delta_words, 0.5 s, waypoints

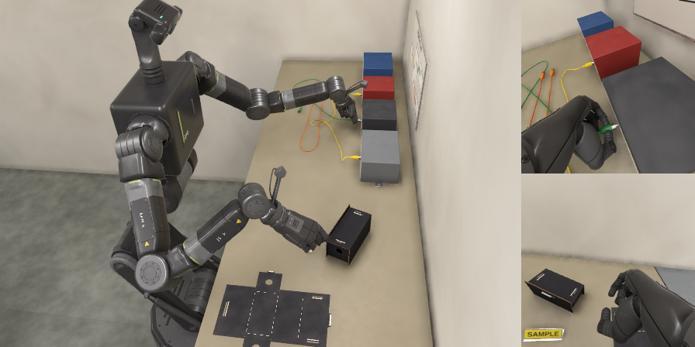R 67 938 883, 21 91 37, 86 0 -50, 12, tips 17 28 106, 18 66 107, 6 44 74, -10 40 66, -22 39 60. L 313 1090 1650, 33 91 -25, -15 -21 -97, 0, tips 17 -36 106, 19 -57 107, 6 -45 63, -10 -43 56, -22 -42 51. Base. Camera 1112, -4 63 78, 100 7 0

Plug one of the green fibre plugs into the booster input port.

R right 1 tipaway 0t500500500i500500500m500500500r500500500l501500500 L left 1 tipaway 0 close 1t500501500i500500499m500501500r500500500l500500500 B500500500
